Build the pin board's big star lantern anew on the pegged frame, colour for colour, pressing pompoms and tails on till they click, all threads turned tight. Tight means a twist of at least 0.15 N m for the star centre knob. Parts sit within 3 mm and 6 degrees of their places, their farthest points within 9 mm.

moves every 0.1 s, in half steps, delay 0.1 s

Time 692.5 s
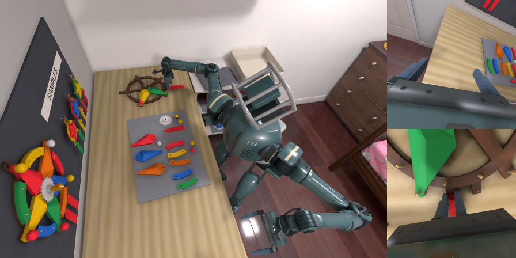C553 R464764538500600500474500597015e538711522 L557717287424564492479487597110e668709302

hold
hold
R500502500500500500515
hold
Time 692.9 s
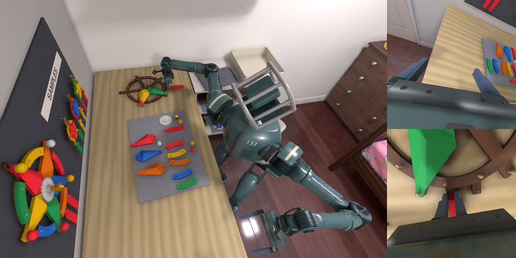C553 R464764538500600500474500597015e538711522 L557717287424564492479487597110e668709302

R502500500
hold
R500498500
R500498500
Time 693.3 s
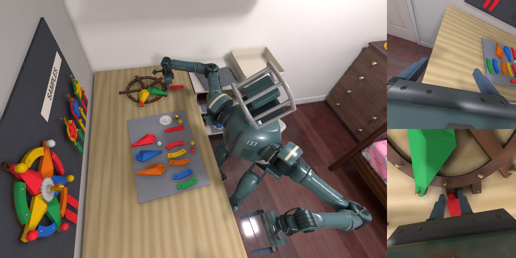C553 R464764538500600500474500597030e538711522 L557717288424564492479487597110e668709302

R500490500
R500480500e500498500
R498462496e496492502
R499438492e494484499
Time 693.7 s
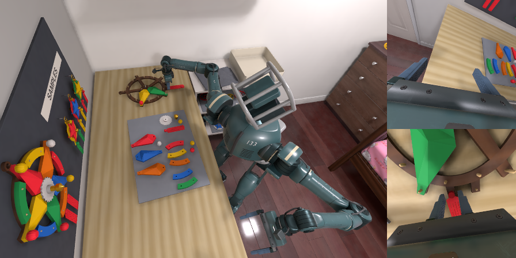C553 R464761538500600500474500597030e538710522 L557717288424564492479487597110e668709302

R499434466e498480500
R500452430e504490500
R501476398498500500500
R500492386
